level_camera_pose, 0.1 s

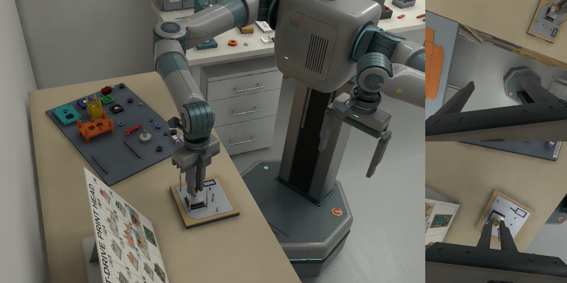R -10 964 899, -1 100 1, 76 0 65, 20. L 375 793 859, 0 100 0, -74 0 67, 128. Base. Camera 1043, 3 66 75, 100 -4 0
R497741475499600501576500565020 L594698465500600500426500567128 B500500500

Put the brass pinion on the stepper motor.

R497743475499600501576500565000
